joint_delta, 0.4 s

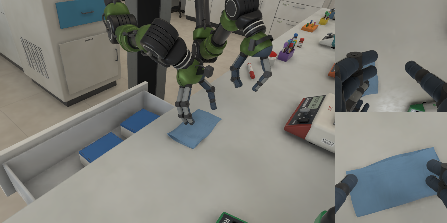R joints -20 53 57 48 -93 72, 750 127 225, 39 32 -86, 60 -80 -2, 91, tips 0 -55 146, 12 54 147, -12 54 147. L joints 4 32 109 -20 -93 -145, 673 283 274, 29 -8 -95, 70 69 16, 36, tips 0 27 146, 12 -26 146, -12 -26 147. Torso joints 525. Camera 1270 -50 616, -79 12 -60, 10 99 7

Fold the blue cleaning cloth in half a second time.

R497505490489456420501t500500500i500500500m500500500 L500500501500500500501t500501500i500500500m500499500
